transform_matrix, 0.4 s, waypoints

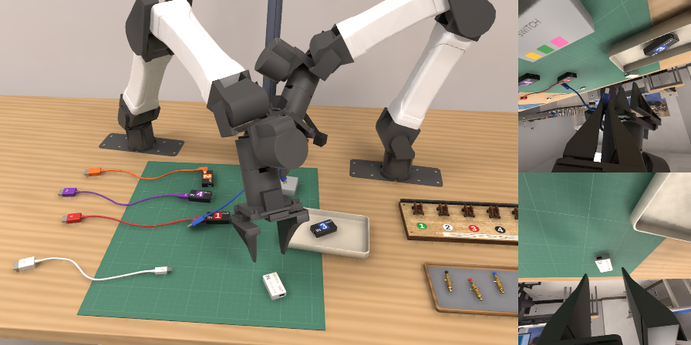R 398 72 50, 45 27 -85, -51 86 1, 48. L 226 70 89, 77 -24 -59, 50 80 33, 7. Camera 921 162 610, -79 -16 -60, -19 98 0
right matrix: -0.734 -0.507 0.451 0.398 -0.427 0.862 0.274 0.072 -0.528 0.008 -0.849 0.050; gripper: 0.048
left matrix: -0.393 0.501 0.771 0.226 0.551 0.800 -0.239 0.070 -0.736 0.331 -0.591 0.089; gripper: 0.007

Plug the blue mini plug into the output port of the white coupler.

right matrix: -0.737 -0.492 0.464 0.405 -0.408 0.871 0.275 0.075 -0.539 0.013 -0.842 0.047
left matrix: -0.394 0.500 0.771 0.226 0.549 0.801 -0.239 0.070 -0.737 0.329 -0.590 0.089; gripper: 0.000
